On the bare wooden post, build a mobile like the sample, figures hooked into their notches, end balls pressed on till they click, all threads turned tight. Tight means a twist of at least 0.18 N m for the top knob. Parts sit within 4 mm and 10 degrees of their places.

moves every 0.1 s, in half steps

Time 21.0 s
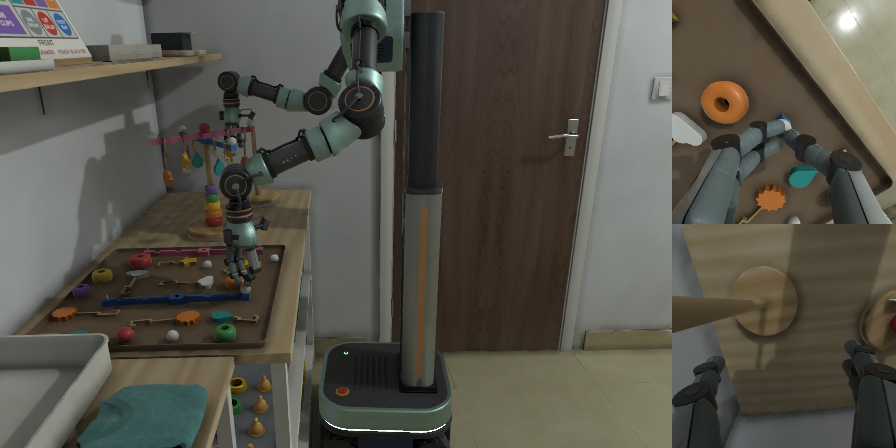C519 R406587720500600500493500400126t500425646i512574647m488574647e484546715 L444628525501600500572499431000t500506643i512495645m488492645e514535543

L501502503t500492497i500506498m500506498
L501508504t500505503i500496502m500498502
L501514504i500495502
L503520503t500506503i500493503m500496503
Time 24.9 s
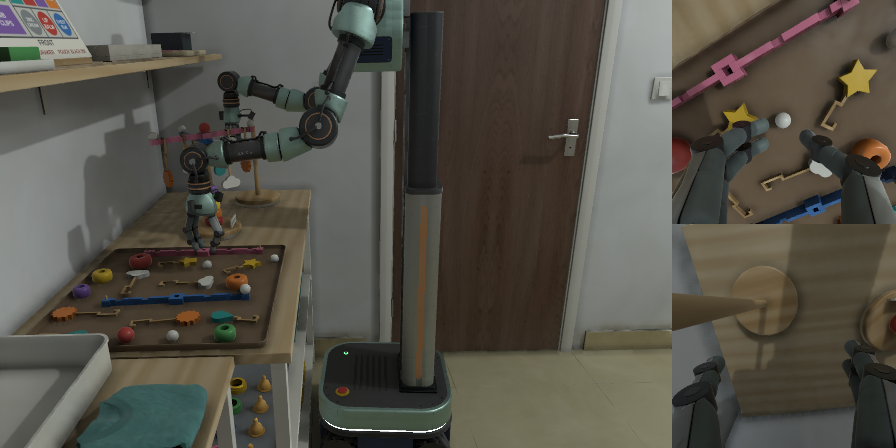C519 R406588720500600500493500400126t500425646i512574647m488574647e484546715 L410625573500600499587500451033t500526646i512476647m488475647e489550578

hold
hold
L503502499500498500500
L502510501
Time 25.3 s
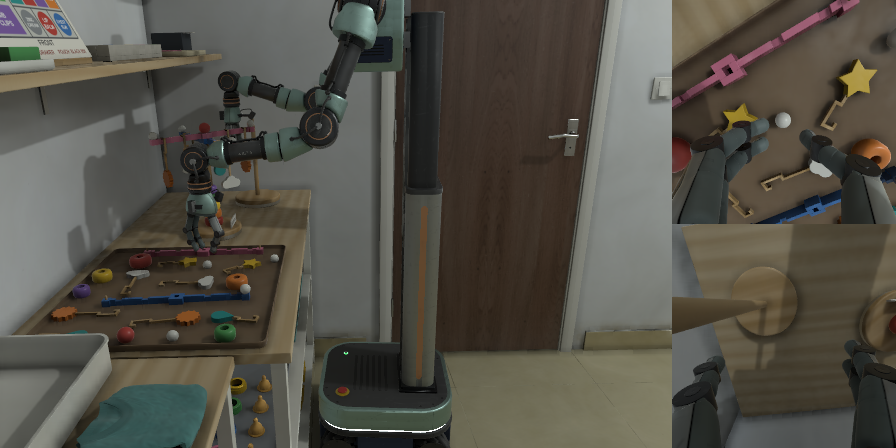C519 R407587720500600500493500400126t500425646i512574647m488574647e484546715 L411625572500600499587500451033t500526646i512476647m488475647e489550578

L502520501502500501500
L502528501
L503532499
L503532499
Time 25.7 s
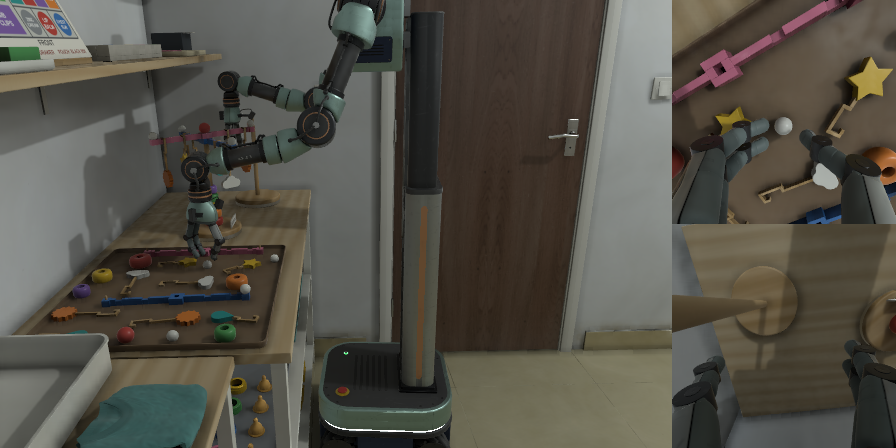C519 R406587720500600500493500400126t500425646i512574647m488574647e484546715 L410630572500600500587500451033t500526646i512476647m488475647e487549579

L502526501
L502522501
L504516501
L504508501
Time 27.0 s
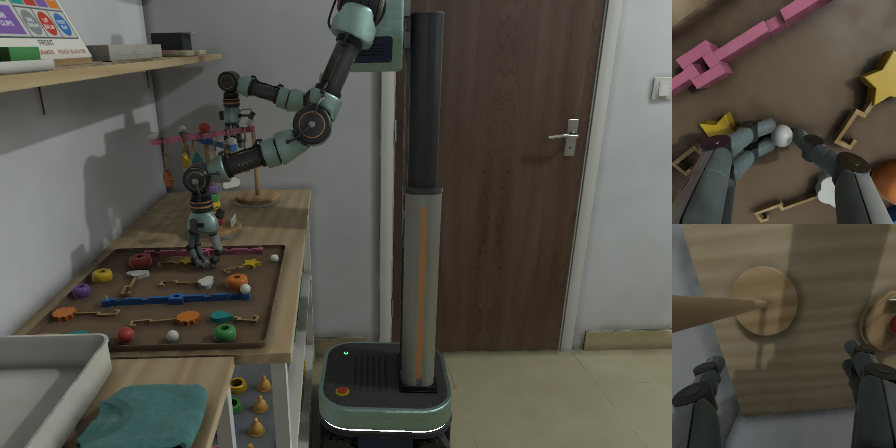C519 R406587720500600500493500400126t500425646i512574647m488574647e484546715 L411637572500600500587500451017t500517646i512483647m488483647e485548580

Lt500490496i500508497m500508497
Lt500487495i500510496m500510496
L502494501t500489495i500510496
L502486501
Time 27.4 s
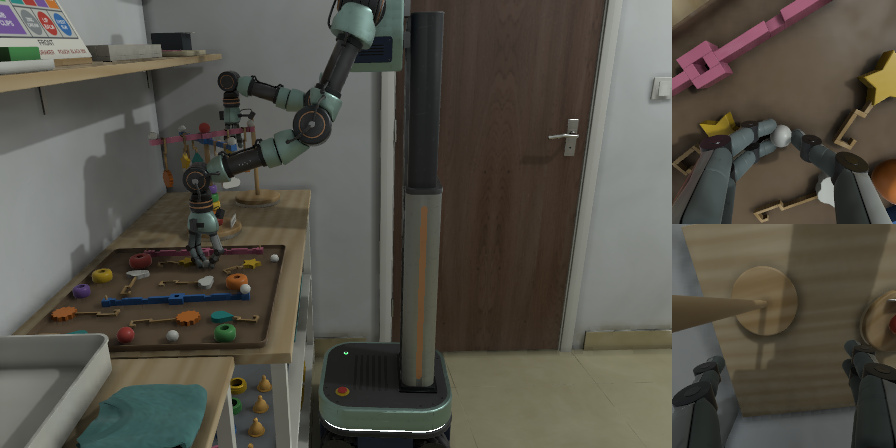C519 R406587720500600500493500400126t500425646i512574647m488574647e484546715 L410636572500600500587500451013t500514645i512484646m488485646e485549580

L502470501t500489496i500510497
L504456501501500498500
L510446508
L519442517500502500500
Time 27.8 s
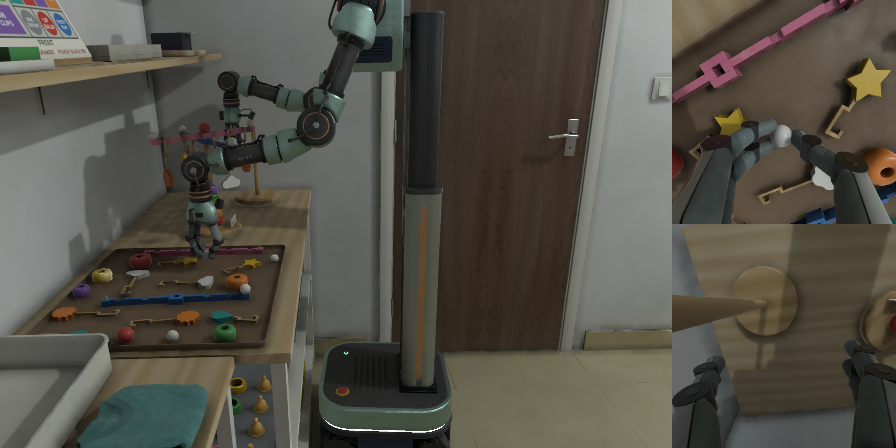C519 R406587720500600500493500400126t500425646i512574647m488574647e484546715 L411628573500600500587500451013t500514645i512484646m488485646e488549578

L542456536502506501500
L566470553503508503500
L588484558504506508500
L597492557502502511500
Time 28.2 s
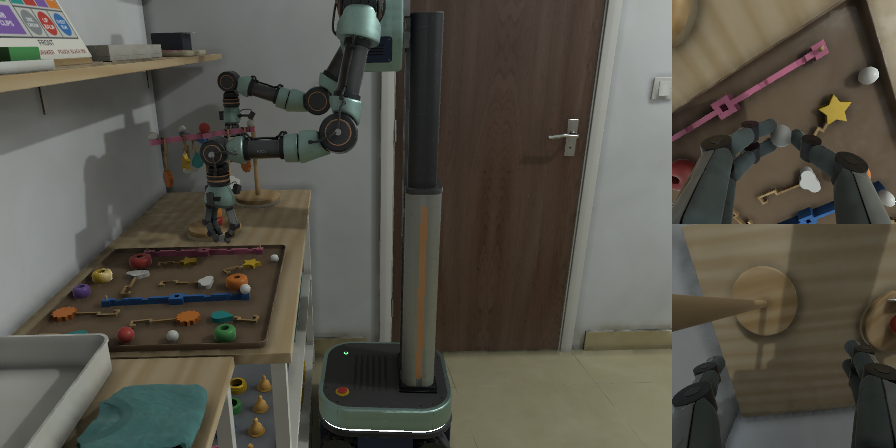C519 R406588720500600500493500400126t500425646i512574647m488574647e484546715 L423621582497600502585503447013t500514645i512484646m488485646e504554579

L596508559501498504500
L585520559499494497500
L559528550498492493500
L534530535497494490500
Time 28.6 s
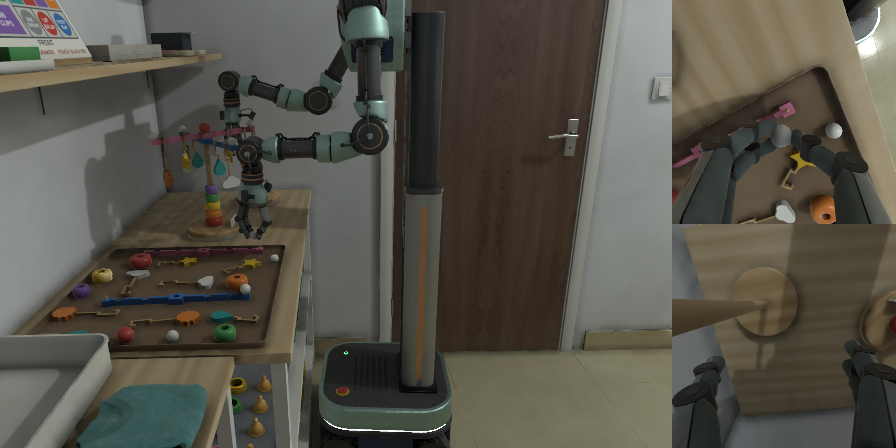C519 R407587720500600500493500400126t500425646i512574647m488574647e484546715 L441625594497600501587504450013t500514645i512484646m488485646e521556588

L515524518499498491500
L504514506
L503506499500500500500
hold
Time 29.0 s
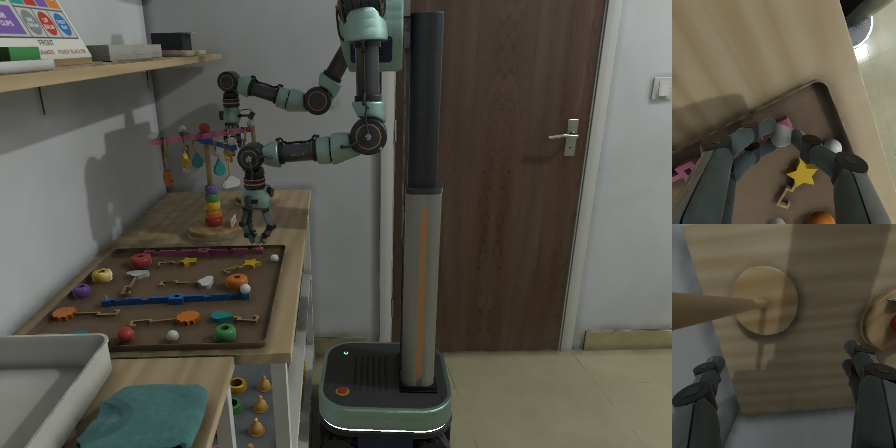C519 R406588720500600500493500400126t500425646i512574647m488574647e484546715 L442629597500600500587500451013t500514645i512484646m488485646e521557591

hold
hold
hold
L500498500
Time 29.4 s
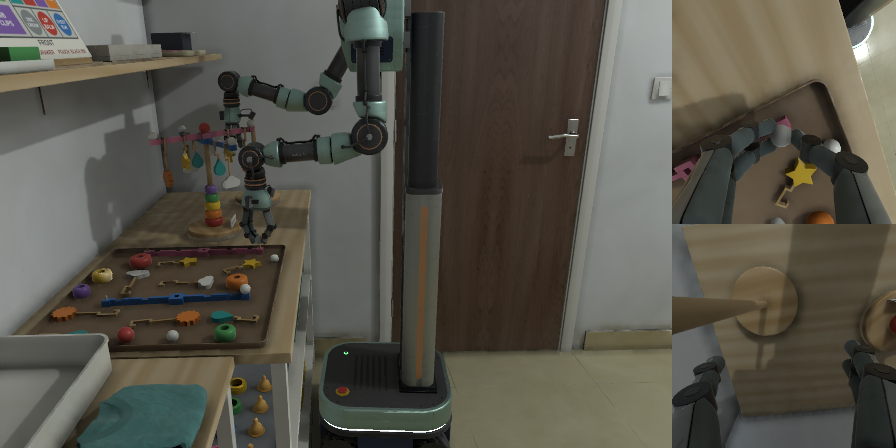C519 R407588720500600500493500400126t500425646i512574647m488574647e484546715 L443629597500600500587500451013t500514645i512484646m488485646e521557591

hold
hold
hold
L504500499
L504502499
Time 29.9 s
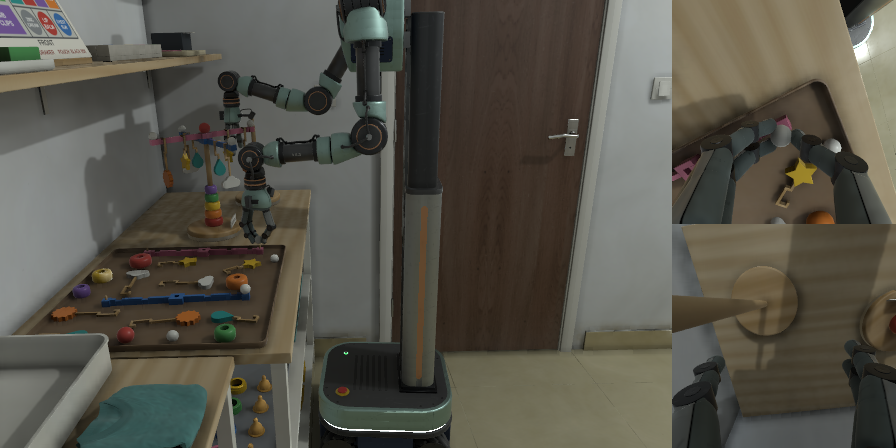C519 R406587720500600500493500400126t500425646i512574647m488574647e484546715 L443629596500600500587500451013t500514645i512484646m488485646e521557591

L503504499
L503506499
L502504501499500502500
L502502501
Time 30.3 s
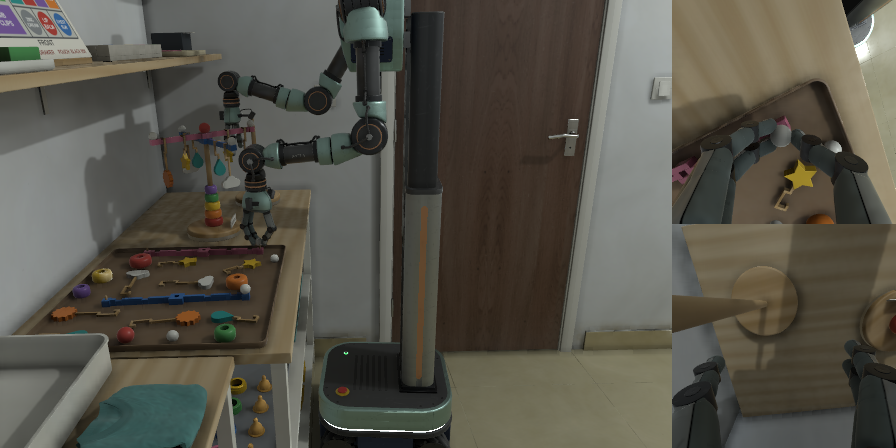C519 R406588720500600500493500400126t500425646i512574647m488574647e484546715 L443630596500600500587500451013t500514645i512484646m488485646e521557591

L502502501
L502504501
L502506501
L502506501t500489495i500511496m500507498
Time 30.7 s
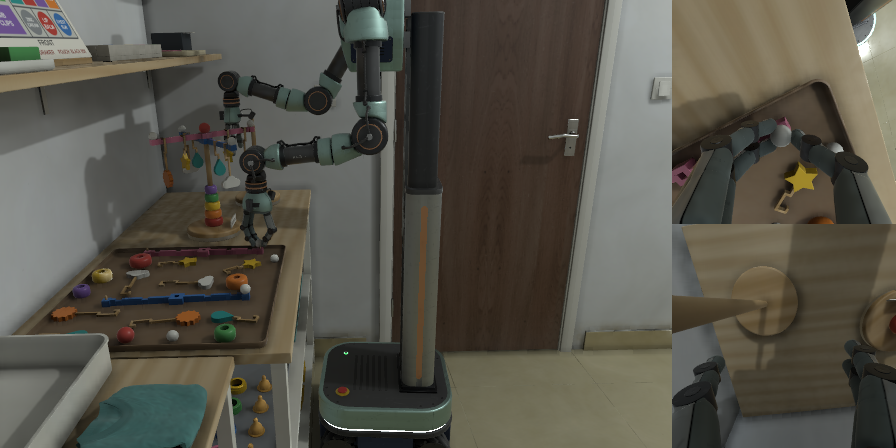C519 R406587720500600500493500400126t500425646i512574647m488574647e484546715 L443631596500600500587500451013t500514645i512484646m488485646e521557591

L500506500
L500504500
hold
hold
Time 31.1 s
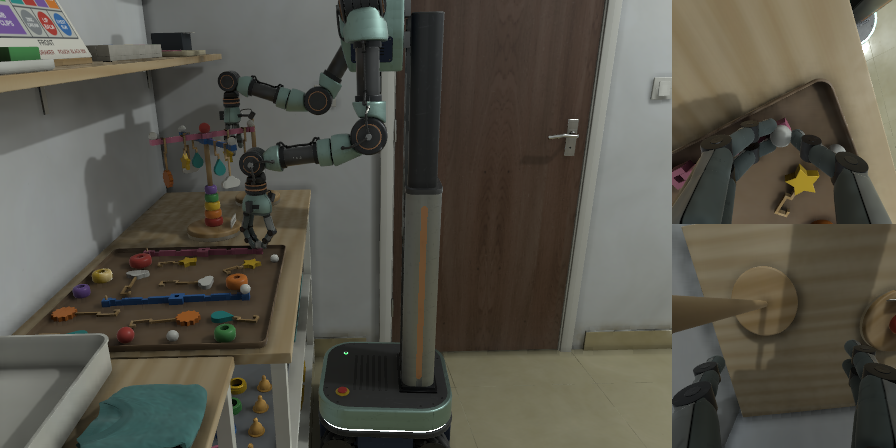C519 R406587720500600500493500400126t500425646i512574647m488574647e484546715 L443632596500600500587500451013t500514645i512484646m488485646e521557591

Lt500494498i500505498m500504499
Lt500500501i500501500m500501500
Lt500502500i500499500m500499500
Lt500502500i500497500m500497500
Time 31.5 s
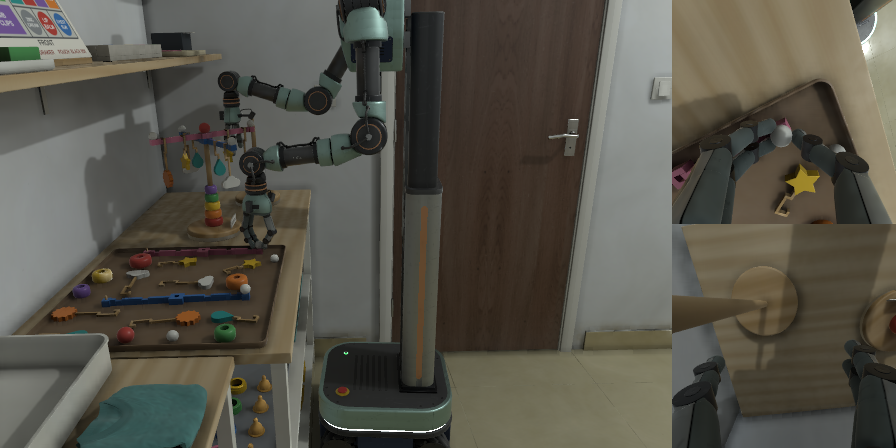C519 R406588720500600500493500400126t500425646i512574647m488574647e484546715 L443632596500600500587500451016t500516645i512483647m488484646e521557591

Lt500503499i500496500m500496500
Lt500507500i500494500m500493500
hold
Li500497500m500497500
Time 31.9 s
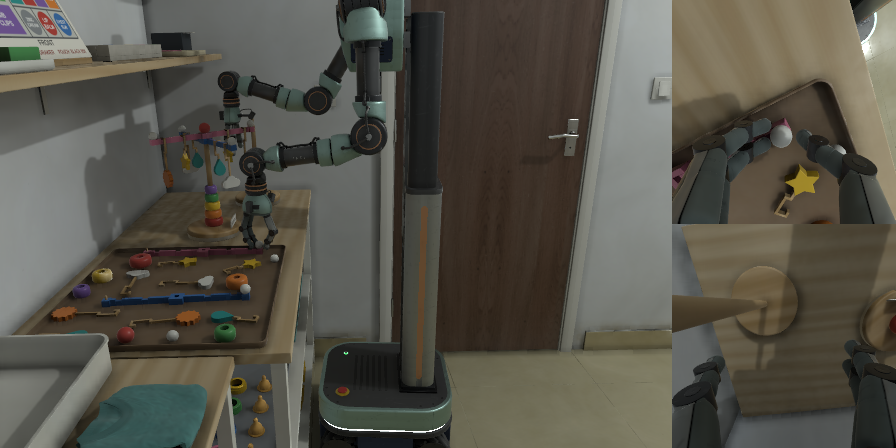C519 R406587720500600500493500400126t500425646i512574647m488574647e484546715 L443633596500600500587500451028t500523645i512477647m488477646e521557591

Li500499500
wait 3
L502494501
L502486501
L502480501
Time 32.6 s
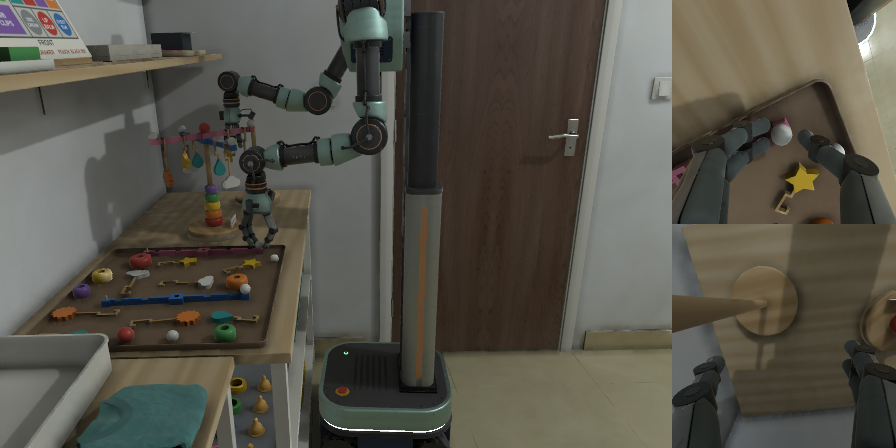C519 R406588720500600500493500400126t500425646i512574647m488574647e484546715 L443631597499600500587500451030t500524645i512477647m488477646e521557591

L502476501
L502480501
hold
hold
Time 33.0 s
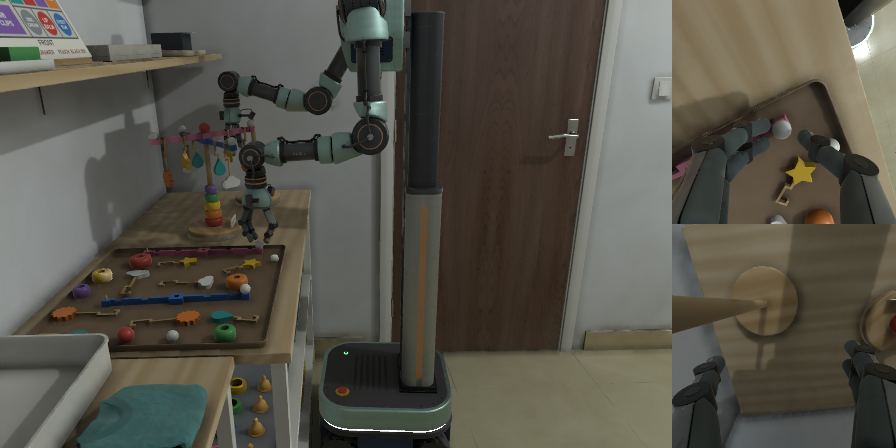C519 R406587720500600500493500400126t500425646i512574647m488574647e484546715 L443628597500600500587500451030t500524645i512477647m488477646e522557591

hold
Lt500495500i500505500m500504500
hold
Lt500495500i500505500m500504500
Lt500495500i500505500m500504500
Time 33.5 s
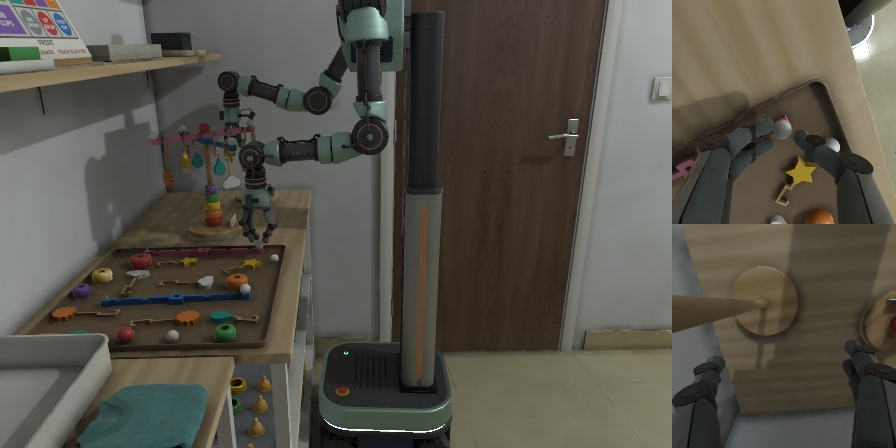C519 R406587720500600500493500400126t500425646i512574647m488574647e484546715 L443628597500600500587500451020t500518645i512482647m488481646e522557591

Lt500495500i500505500m500504500
Lt500495500i500505500m500504500
Lt500495500i500505500m500504500
Li500505500m500504500
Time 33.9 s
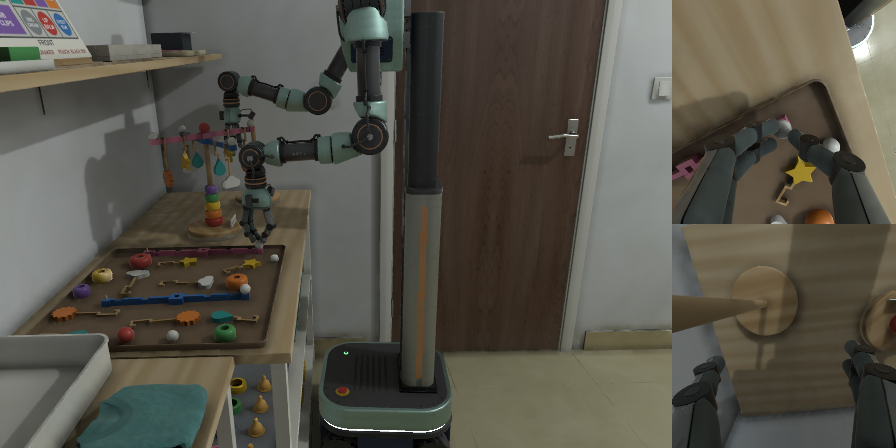C519 R406587720500600500493500400126t500425646i512574647m488574647e484546715 L443628597500600500587500451009t500512645i512488647m488486646e522557591

Lm500504500
Li500501500m500500501
Lt500494498i500504498m500504499
Lt500499500i500501500m500503500
L501500498t500496499i500504499m500504499
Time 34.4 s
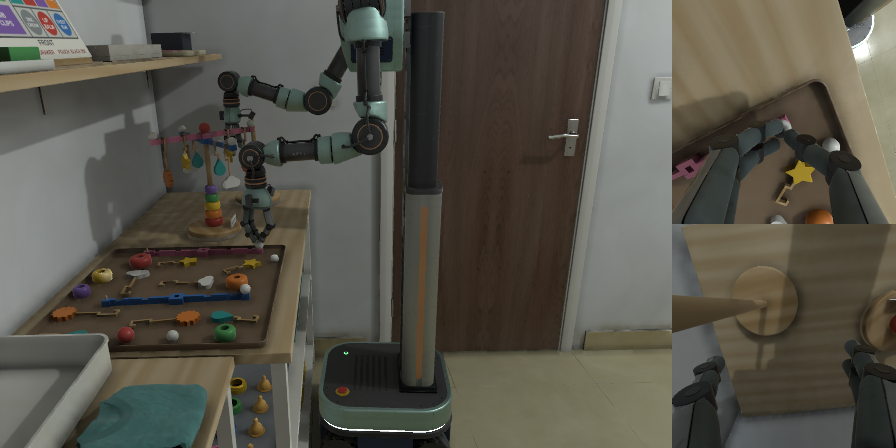C519 R406587720500600500493500400126t500425646i512574647m488574647e484546715 L443628597500600500587500451000t500508645i512492646m488490646e522557591

L499506497t500502501i500499501m500501500
L498512499t500502501
L500516500t500503501i500498501
L503520499t500503501
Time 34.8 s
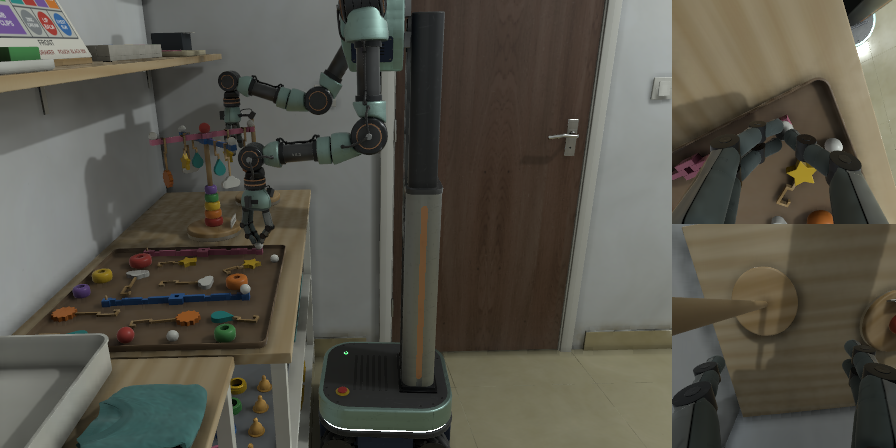C519 R407587720500600500493500400126t500425646i512574647m488574647e484546715 L442629596499600500587500451001t500509644i512491647m488491646e520557591

L503524499i500499500
L503524499t500503502
Li500502499
Lt500498500i500505498m500504498
hold
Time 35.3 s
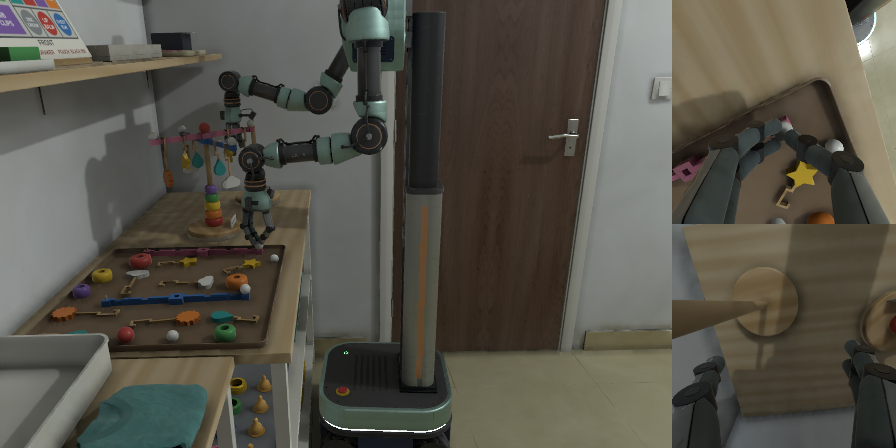C519 R407587720500600500493500400126t500425646i512574647m488574647e484546715 L442630596499600500587501451002t500509643i512490647m488489646e520557591

hold
L503512499m500504499
L503504499501500498500
L503496499
L503490499
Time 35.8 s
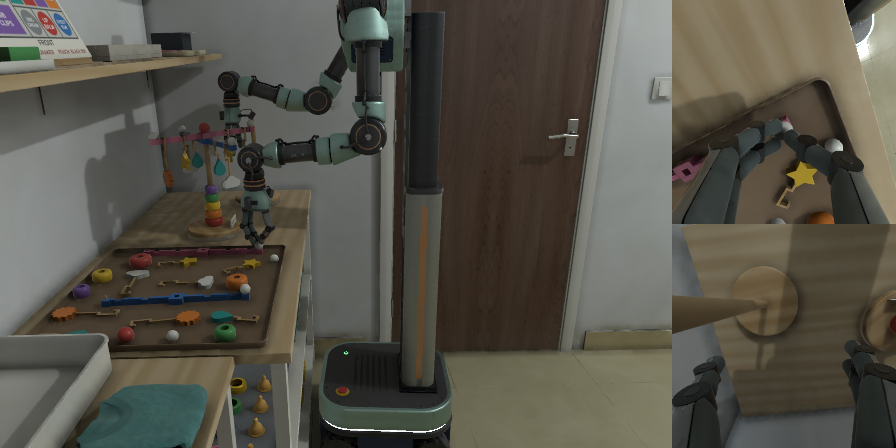C519 R406588720500600500493500400126t500425646i512574647m488574647e484546715 L442629596500600500587500451001t500509644i512491646m488490646e520557591

L504490499i500505498m500504498
Li500503499m500502499
Lt500503502i500497501m500498501
Li500496502
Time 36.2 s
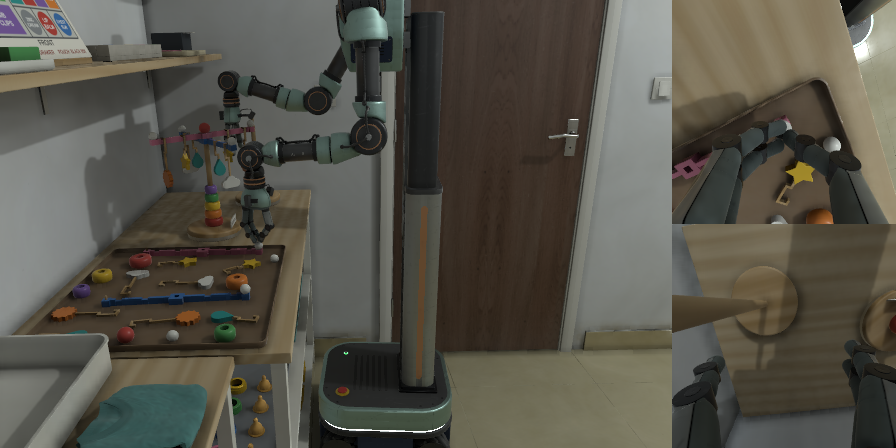C519 R407587720500600500493500400126t500425646i512574647m488574647e484546715 L442628596500600500587500451000t500508644i512494645m488493645e521557591

hold
hold
hold
R509498486496492505500 L502488501t500506500i500494500m500494500
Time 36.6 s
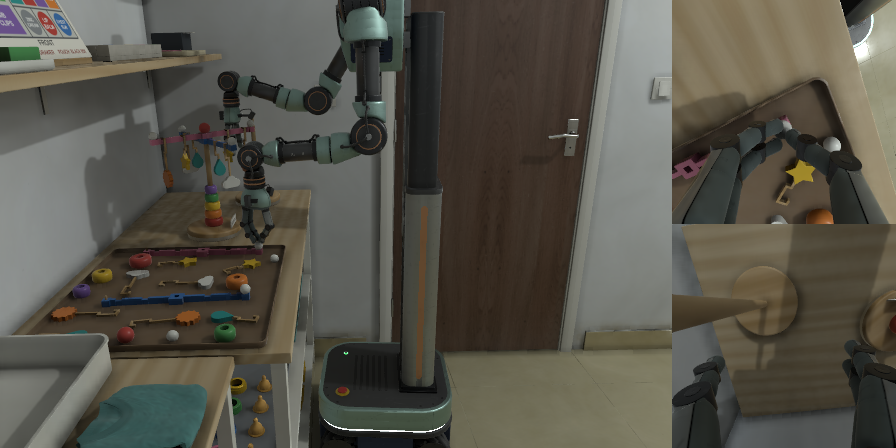C519 R406587720500600500494500400126t500425646i512574647m488574647e484546715 L442628596500600500587500451003t500510645i512491647m488491646e521557591

R519500469490482509500 L503478497t500515500i500485500m500485500
R541502444483470519500 L507468479496498501500t500514500m500485500
R561504428476464526500 L513466456489498500500i500490500
R584508430474470527500 L519476422483496500500
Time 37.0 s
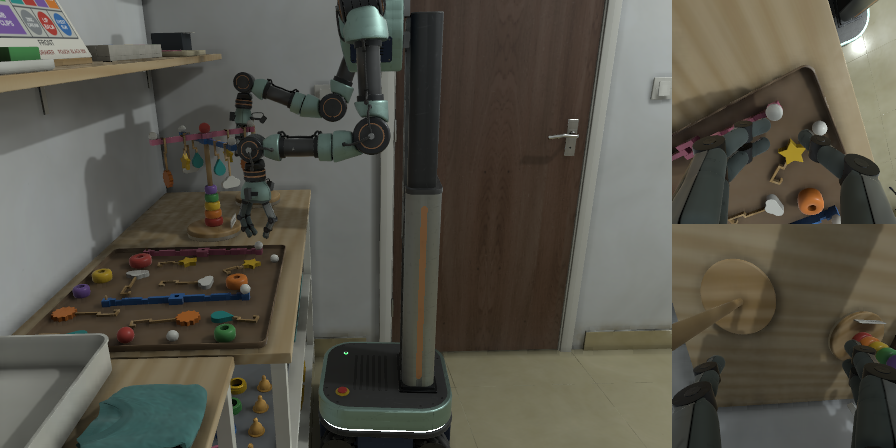C519 R416588707487598485516487402126t500425646i512574647m488574647e497552711 L444622590500600495588498452031t500525646i512477647m488476646e523556587

R599512441474480525500 L526492395477496498500
R609520460479492518500 L531500382473496497500
R611530480485502507500 L534502378473496499500
R602548500492512493500 L535500381477496500500
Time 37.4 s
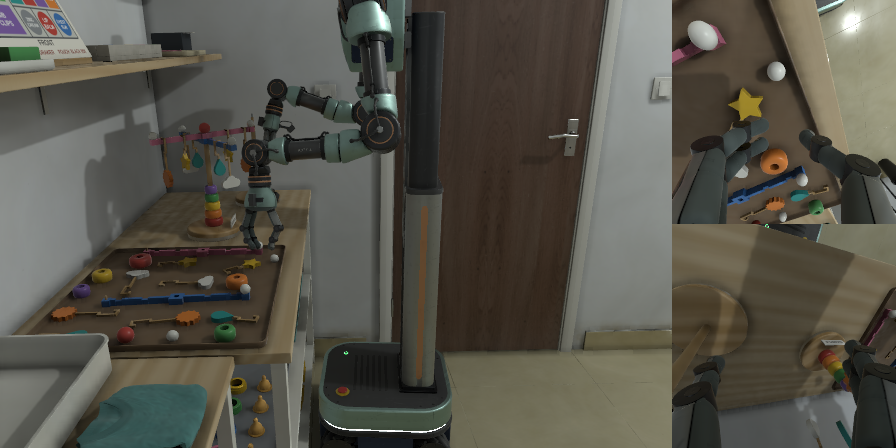C519 R438594700478593471522476405126t500425646i512574647m488574647e525557708 L451622564502597477589488456033t500525646i512476647m488475646e527552572

R597568515498516480500 L538500380477496500500
R581582528505518472500 L538500380478498501500
R568590543512518466500 L540500380481498500500
R557594556520516460500 L540498379483498500500
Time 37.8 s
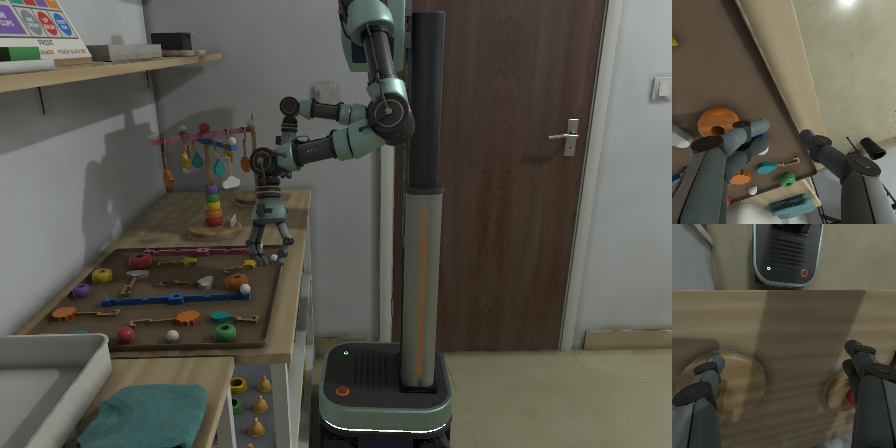C519 R455612707495598479504479402126t500425646i512574647m488574647e537556713 L459622538502593463590482461033t500525646i512476647m488475646e531542554

R547590565525512458500 L539498382485498501500
R538584573528510457500 L540498379488496504500
R529568574528508461500 L540498380490494505500
R521546560523504470500 L538498380492490506500
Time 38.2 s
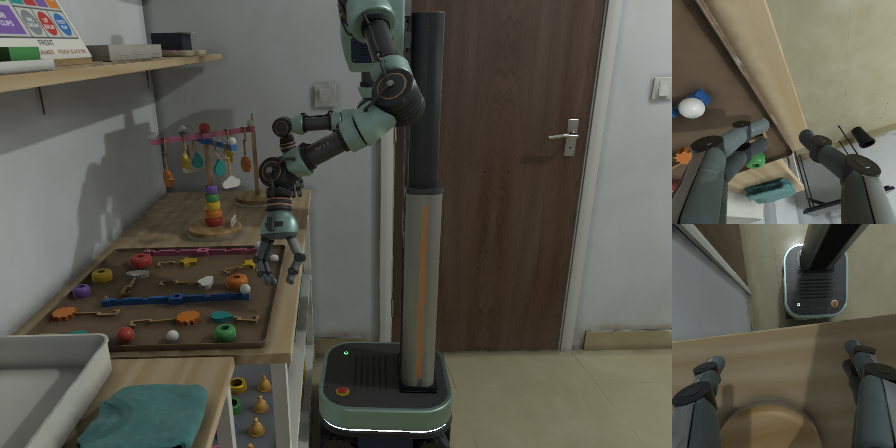C519 R463628722523597498494499400126t500425646i512574647m488574647e529557718 L467622511501589455592481465033t500525646i512476647m488475646e533528538

R515526541516502478500 L535498377493486508500
R508508520508502490500 L533498380495484513500
L537498377496480518500
L537500384495476520500
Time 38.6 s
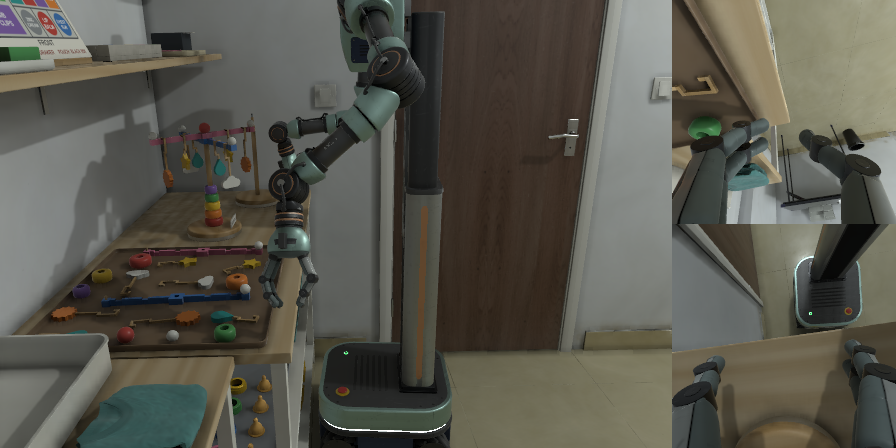C519 R464630726530595503493505400126t500425646i512574647m488574647e524557719 L474622485499588452597490479033t500525646i512476647m488475646e531517530

R502500501 L538502392495472520500
L531504424497478516500
L523502453498486512500
L513500481498494506500
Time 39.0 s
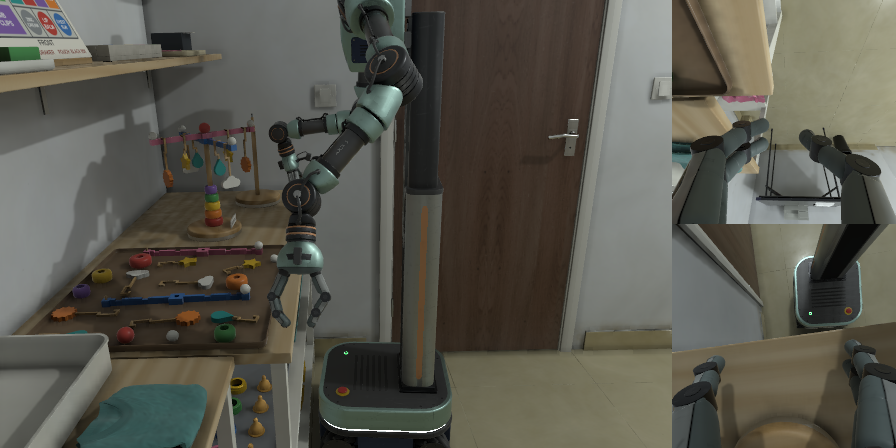C519 R464630726530595503493505400126t500425646i512574647m488574647e524557719 L479623470497587451600499492033t500525646i512476647m488475646e529516529

hold
hold
L501498503500500500500
L501498503
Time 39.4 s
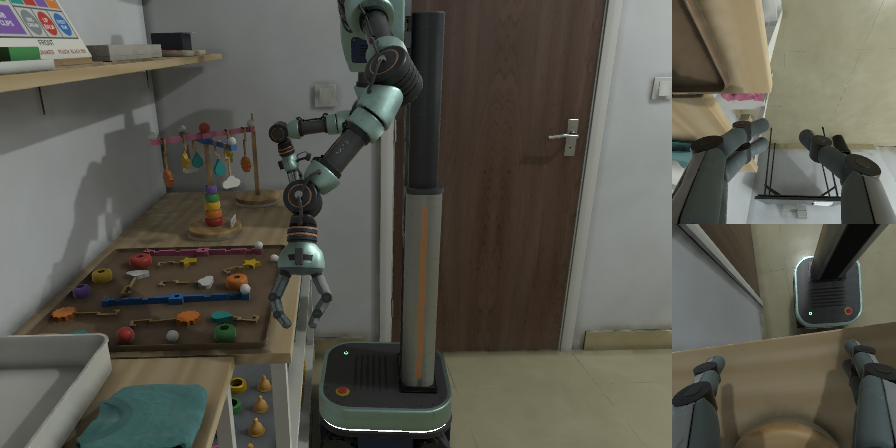C519 R464630726530595503493505400126t500425646i512574647m488574647e524557719 L480623469496587450600500493033t500525646i512476647m488475646e529517529

B499500499
B491500490
B477501477
B466502467
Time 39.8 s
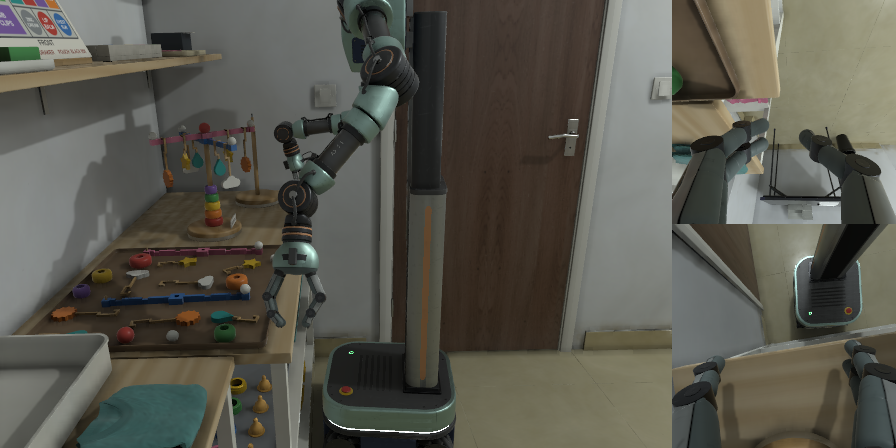C519 R472631728531595501488505401126t500425646i512574647m488574647e530557719 L476624472495587450599499489033t500525646i512476647m488475646e530516529

B466501467
B478500478
B492501490
B500502491
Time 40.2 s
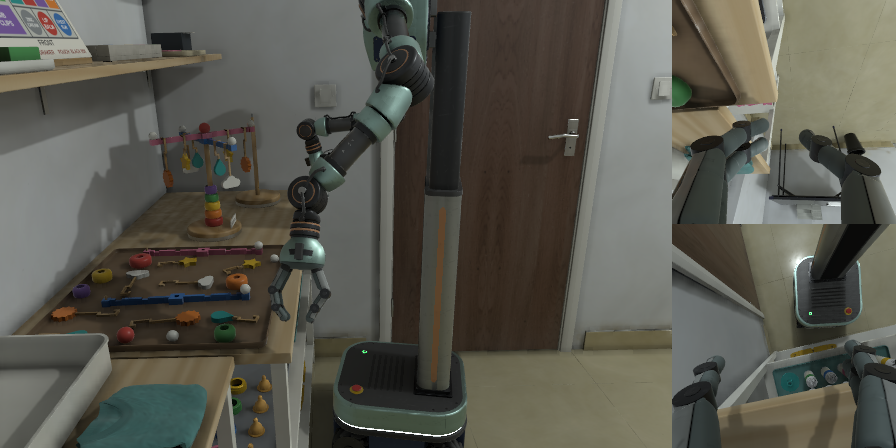C519 R488630731529596499483505402126t500425646i512574647m488574647e545557718 L478623474491587451599501483033t500525646i512476647m488475646e531517529

B501503481
B500504468
B498506458
B496507448
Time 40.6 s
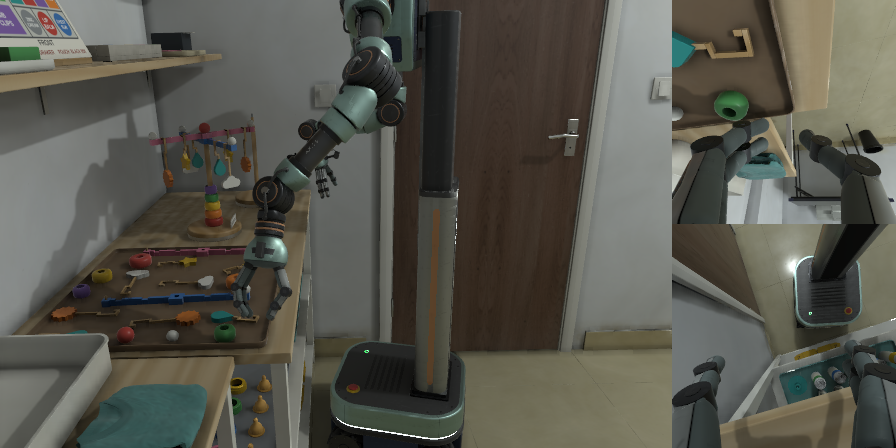C519 R493631735530595496473505404126t500425646i512574647m488574647e550557717 L456624481487587452596500473033t500525646i512476647m488475646e520517529

B495508441
B495509433
B495510428
B495510422
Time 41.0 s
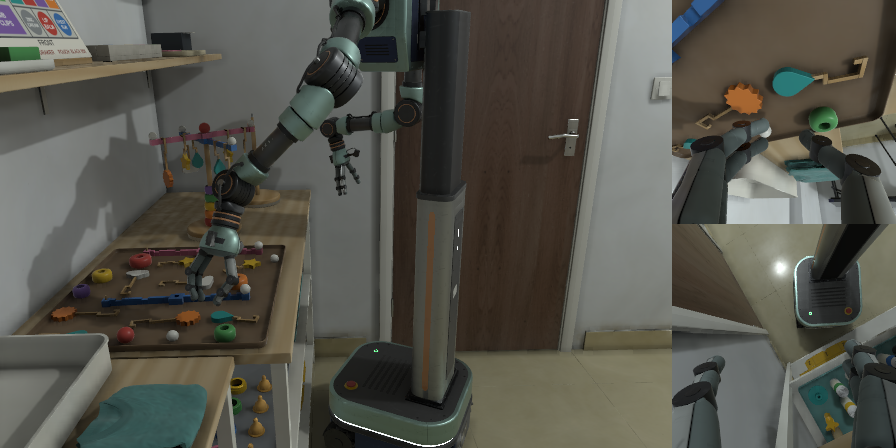C519 R513630741528595490454505411126t500425646i512574647m488574647e563557712 L425624500477587456589500454033t500525646i512476647m488475646e498517534

B495511421
B495511420
B495511421
B495510423
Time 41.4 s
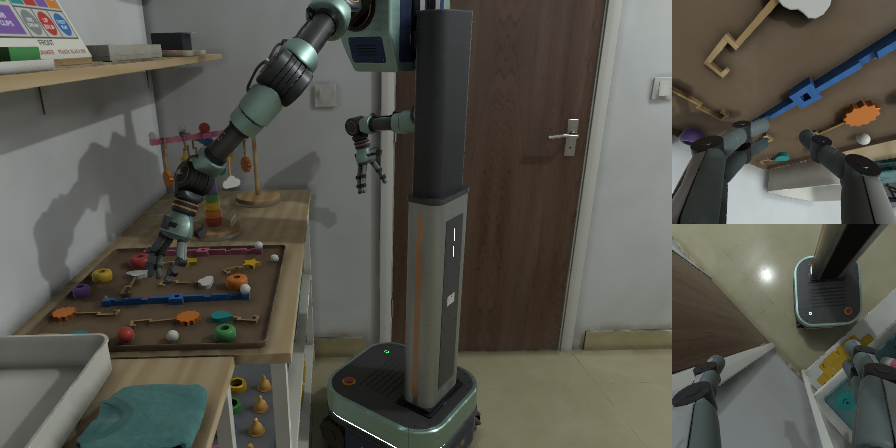C519 R536630743525595484434505425126t500425646i512574647m488574647e578557702 L393623529467587462575500434033t500525646i512476647m488475646e472517545

B495510427
B496509431
B496509436
B496508443
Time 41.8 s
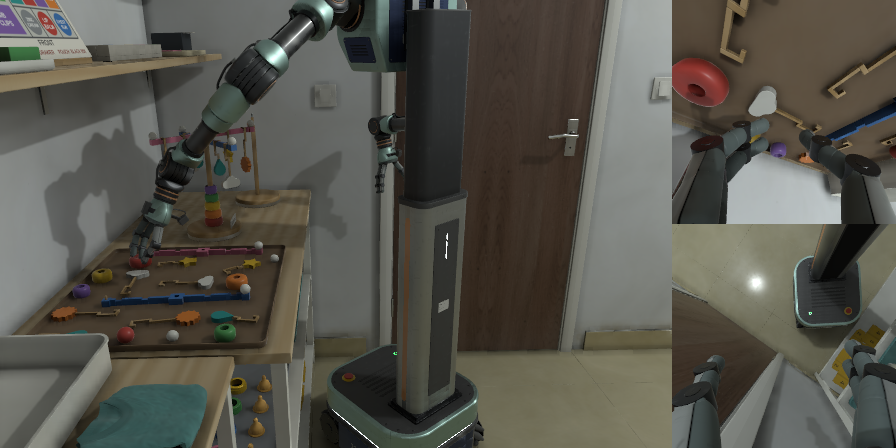C519 R555631740522595479420505440126t500425646i512574647m488574647e588557691 L372624559460587470561500421033t500525646i512476647m488475646e452517560

B497506453
B498505462
B498504473
B498502484
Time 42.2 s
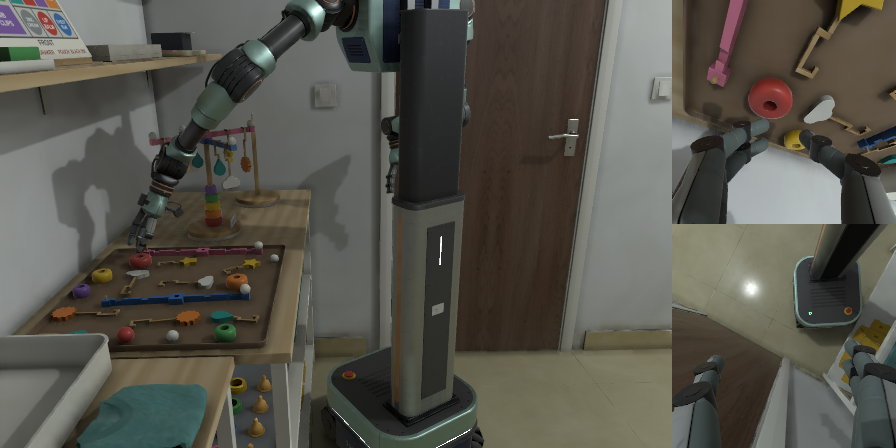C519 R564631737519595477415505448126t500425646i512574647m488574647e593557684 L364623576457587474552500415033t500525646i512476647m488475646e442517569

hold
hold
hold
hold
hold
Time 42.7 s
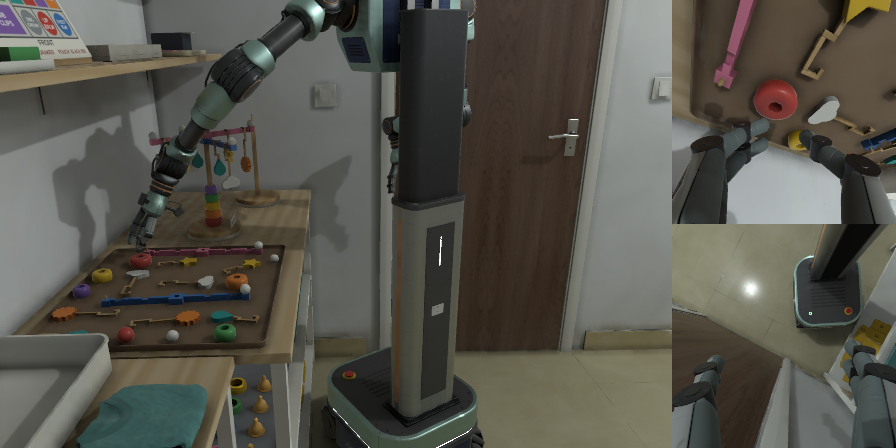C519 R565631737519595477414505449126t500425646i512574647m488574647e594557684 L364623576457587474552500414033t500525646i512476647m488475646e442517570

L499492497t500506500i500494500m500494500
L499488497501502503500t500515500i500485500m500486500
L497490501t500519500i500481500m500482500
L498496506t500514500
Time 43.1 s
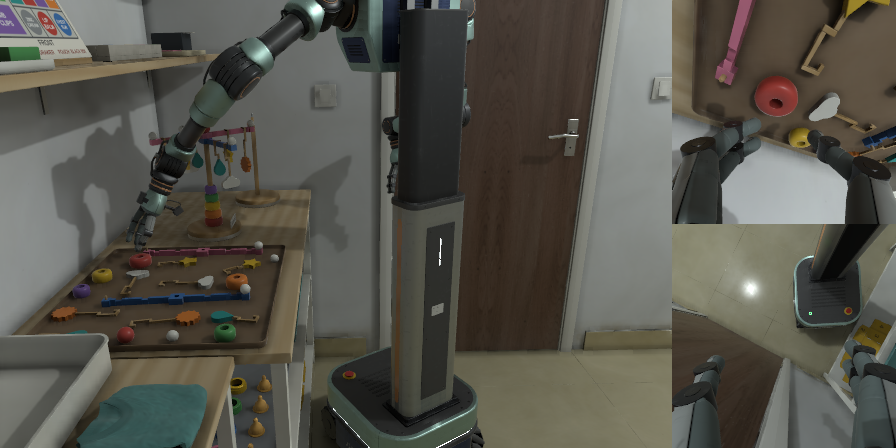C519 R565630737519595477414505449126t500425646i512574647m488574647e593557684 L363622576456586475551501414057t500538646i512464647m488464646e441515570

L502502511500498500500m500492500
L505506515499498497500
hold
hold
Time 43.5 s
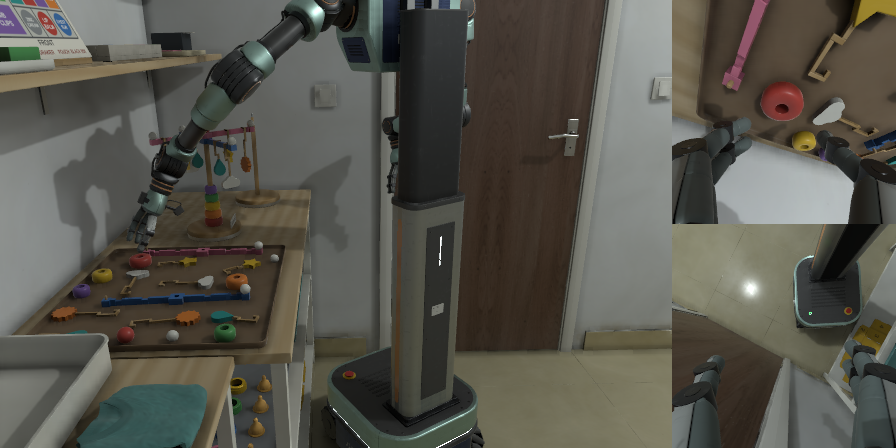C519 R565631737519595477414505449126t500425646i512574647m488574647e593557684 L364623579457587474552500414072t500545646i512456647m488456646e441517571

hold
L503502499
L503508499
L503518499499502502500
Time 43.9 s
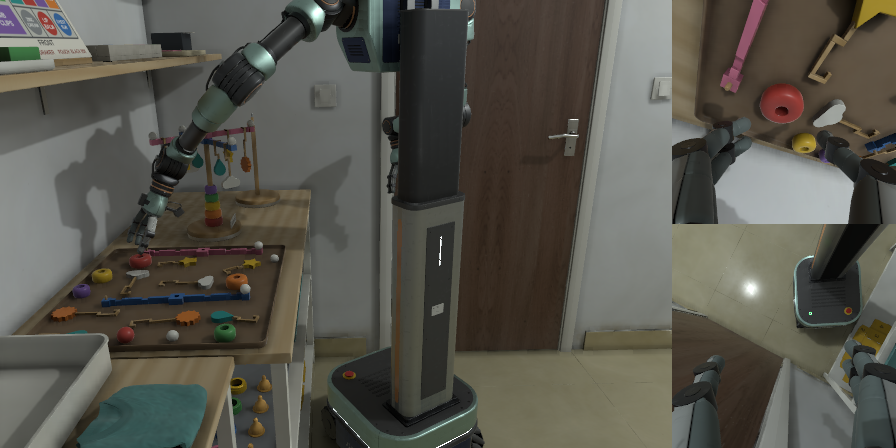C519 R565630737519595477414505449126t500425646i512574647m488574647e593557684 L363625578457587474551500414072t500545646i512456647m488456646e442519572

L503526499
L504532499
L504532501502500501500
L504528501
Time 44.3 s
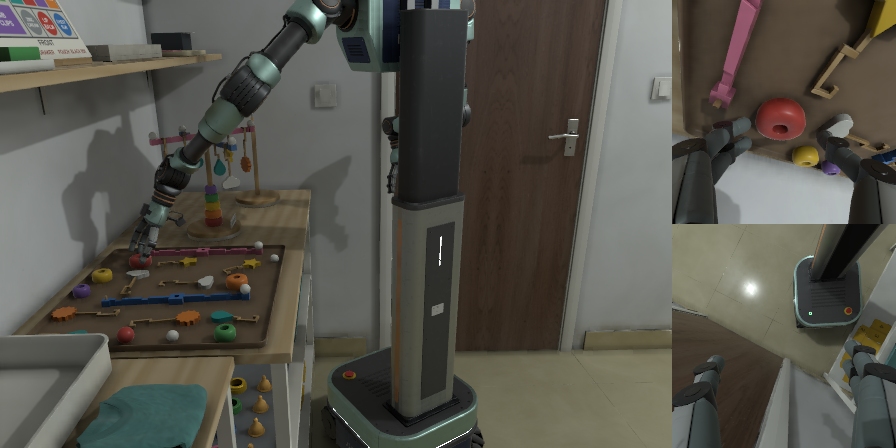C519 R565630737519595477414505449126t500425646i512574647m488574647e593557684 L364632579457587475551500414072t500545646i512456647m488456646e445526576

L503522499
L503514499
L504508501
hold
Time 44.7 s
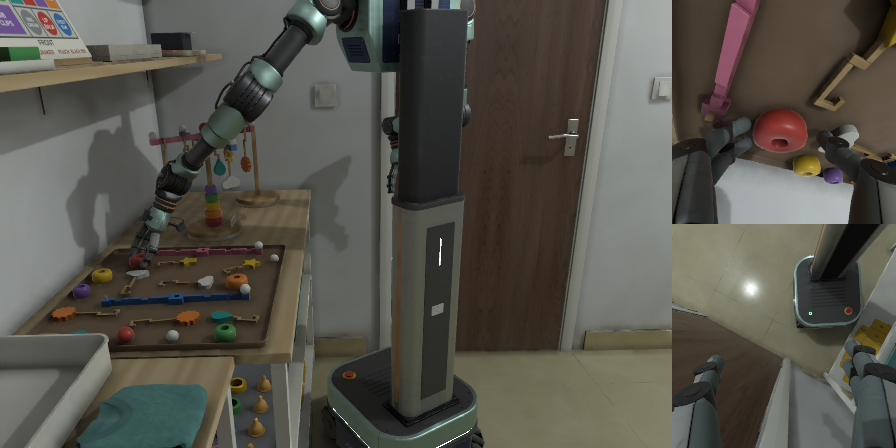C519 R565630737519595477414505449126t500425646i512574647m488574647e593557684 L364635579457587475551501414072t500545646i512456647m488456646e445530580

hold
hold
Lt500496500i500504500m500504500
Lt500488500i500512500m500512500
Lt500488500m500512500
